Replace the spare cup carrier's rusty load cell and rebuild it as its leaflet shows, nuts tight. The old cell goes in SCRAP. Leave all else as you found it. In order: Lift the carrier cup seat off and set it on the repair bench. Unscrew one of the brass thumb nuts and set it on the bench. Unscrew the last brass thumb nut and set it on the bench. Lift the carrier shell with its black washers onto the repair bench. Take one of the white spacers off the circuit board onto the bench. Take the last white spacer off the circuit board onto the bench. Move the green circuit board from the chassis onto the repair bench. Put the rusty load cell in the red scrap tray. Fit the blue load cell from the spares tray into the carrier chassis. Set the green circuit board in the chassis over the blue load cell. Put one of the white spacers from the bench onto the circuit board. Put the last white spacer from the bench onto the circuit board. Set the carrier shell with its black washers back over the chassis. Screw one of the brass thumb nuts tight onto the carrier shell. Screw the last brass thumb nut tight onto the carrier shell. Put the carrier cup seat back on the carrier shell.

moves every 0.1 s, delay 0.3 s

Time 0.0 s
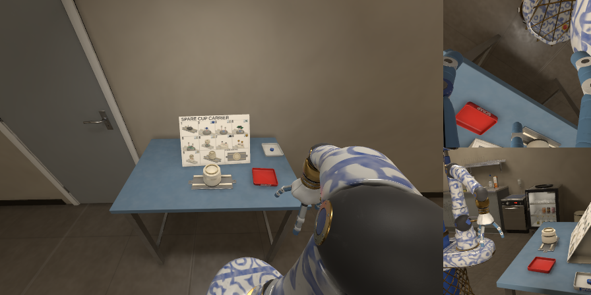C537 R568630328500600500401500486142t500418647i571541647m429541647e533535262

hold
B502500499
B509499495
B517498491
B525498487
B532497483
B537496481
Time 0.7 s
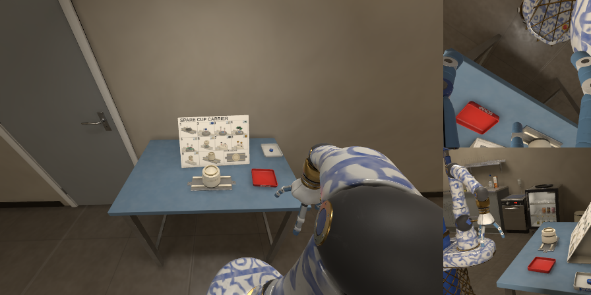C537 R568630329500600500401500486142t500418647i571541647m429541647e533535262

B541495479
B544495477
B545495477
B543495478
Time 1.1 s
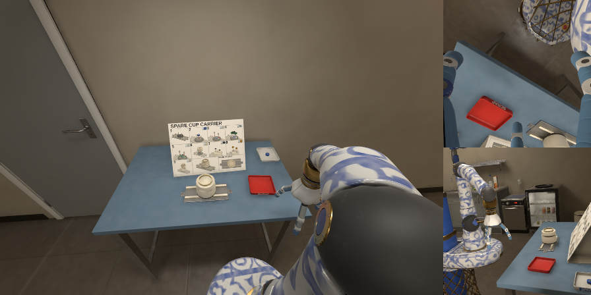C537 R568630328500600500401500486142t500418647i571541647m429541647e533535260

B539496479
B536496481
B529497485
B522498489
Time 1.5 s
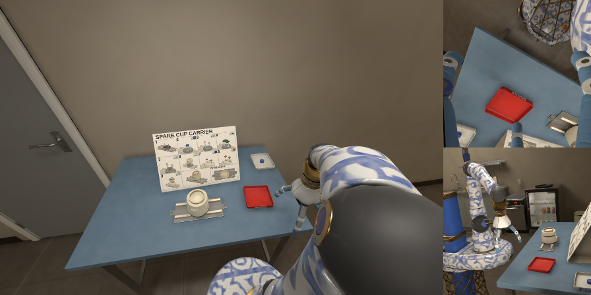C537 R568630329500600500401500486142t500418647i571541647m429541647e533535260

B514498493
B507499496
hold
hold
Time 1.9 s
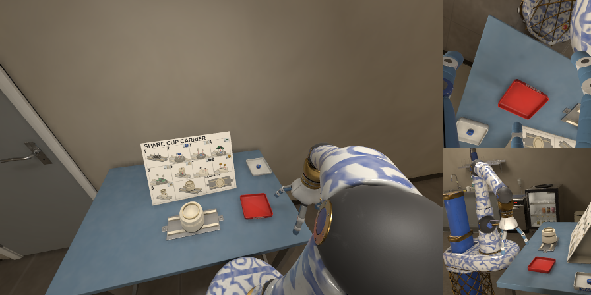C537 R568630328500600500401500486142t500418647i571541647m429541647e533535261

hold
hold
R490500500500503500500t500505500i495497500m505497500
R479501501500507500500t500511500i491495500m509495500
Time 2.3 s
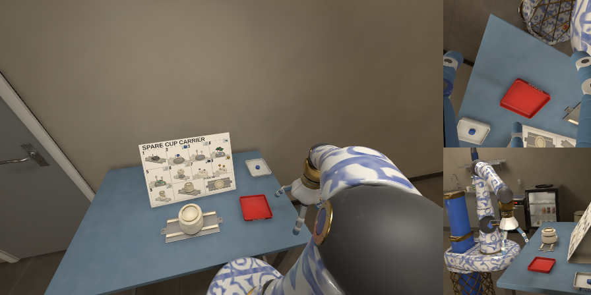C537 R568630328500600500401500486142t500418647i571541647m429541647e533535262

R469502501500510500500t500511500i490494500m510494500
R462502502500512500500t500510499i491495499m509495499
R455503502500515500500t500507500i491495500m509495500
R449503502500517501500t500505500i496498500m503498500
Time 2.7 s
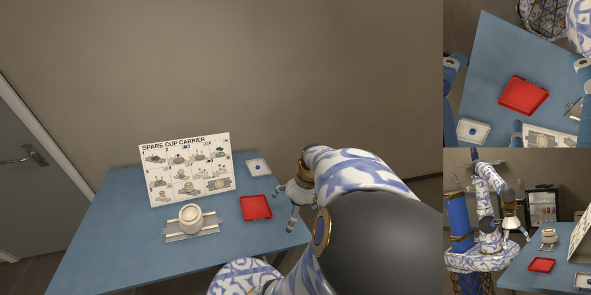C537 R562631329500600500400500494132t500426647i564537647m436537647e532535261

R446503503500517501500t500505500i496498500m504498500
R445503503500518501500t500500501i493496501m507496501
R445503502500518501500t500517501i470483497m530483497
R445503502500518501500t500501500i500499500m501500500
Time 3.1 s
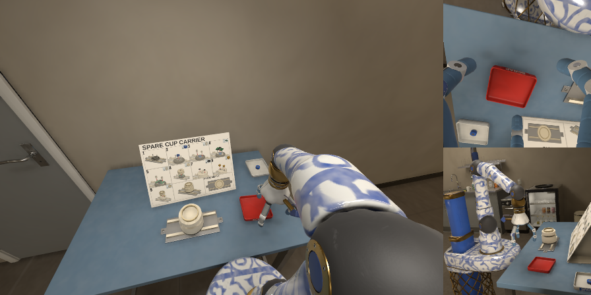C537 R544632330501600500401501514113t500435647i555532647m445532647e529535257

R445504503500518502500t500511499i492495499m508495499
R445504504501518502500t500494499i515508500m485508500
R444503503501518501500
R444503503500517501500
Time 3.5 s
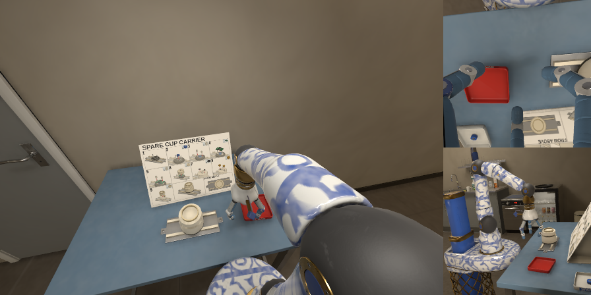C537 R519633331501600500409501541079t500445648i538522647m462522647e528535258

R446503503500517502500
R450502503500516502500
R457502502500514502500
R463502502500512502500
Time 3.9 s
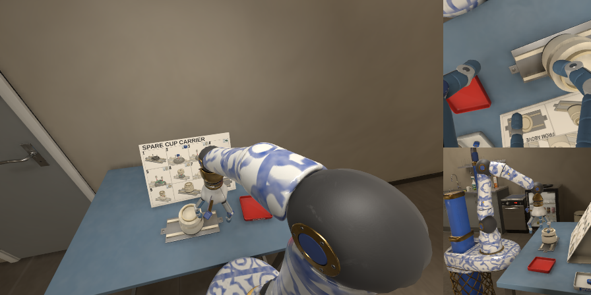C537 R492635332502600500426501567104t500440647i552530647m448530647e528535268

R472501502500509501500
R480501502500506501500
R490501501501503501500
R497500500
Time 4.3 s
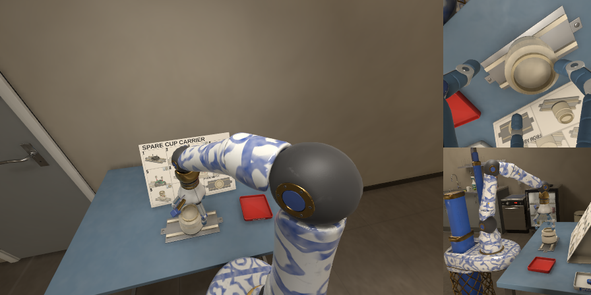C537 R474636333501600499441501581105t500439647i553530647m447530647e527537281

hold
hold
hold
hold
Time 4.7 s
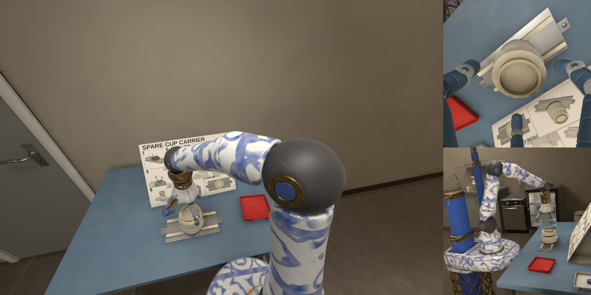C537 R470636333500600500444500583105t500439647i553530647m447530647e526538285

R499509501499500500500
R498519502t500505500i498499500m502499500
R499522502t500511500i493496500m507496500e500506517
R500520501500500501500t500513500i490495500m510494500
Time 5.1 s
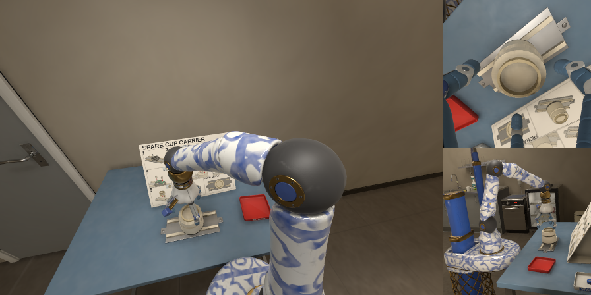C537 R470637333500600500444500583105t500439647i553530647m447530647e526538285

R500512500i490494500m510494500
Rt500494500i490495500m510495500
R500500500t500496500i497498500m502499500
Rt500502499i493496499m507497499
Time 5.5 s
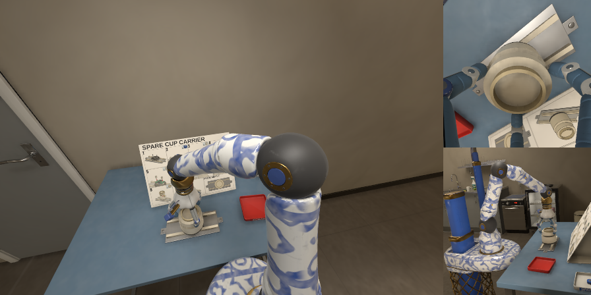C537 R469646334500600499444501583087t500450647i545526647m455526647e525541292

Rt500509499i487493498m513493498
hold
Rt500512499i483491497m517491497
hold
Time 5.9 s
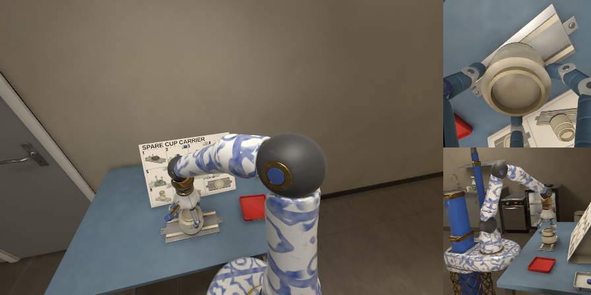C537 R469646334500600499444500583085t500448647i543524647m457524647e525541292

hold
hold
R500492500
R500484500
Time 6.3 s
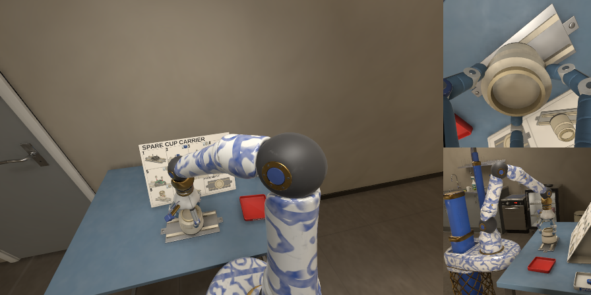C537 R469646334500600499444500583083t500449647i542524646m458524646e525541292

R500478499
R498475499
R489475500
R478478500
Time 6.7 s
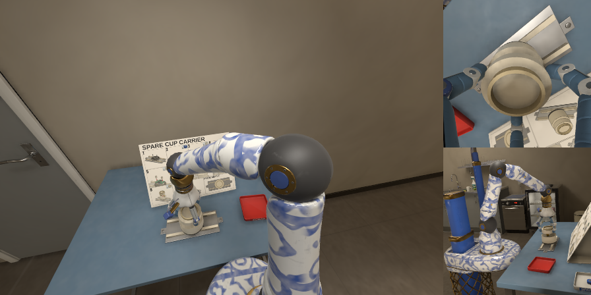C537 R469641334499600499444500583083t500449647i542524646m458524646e526540290

R466489500
R457500500
R455508500499500500500
R456510499
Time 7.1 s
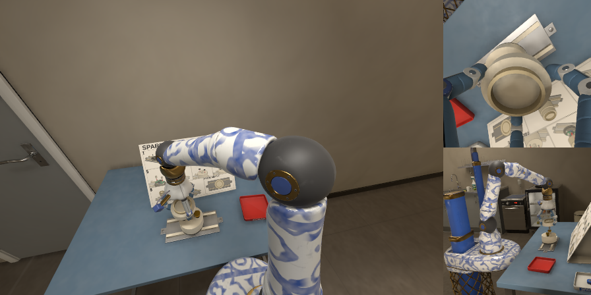C537 R462631334499600499444500583083t500449647i542524646m458524646e525539288

R456513499
R457515499m517493497
R457517499
R457517500
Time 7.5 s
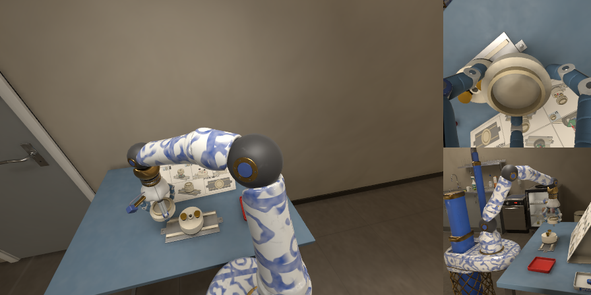C537 R442635333501600498444502583083t500449647i542524646m458523646e514547301

R457517500500500501500
R458517500
R460516499e468530507
R464516499
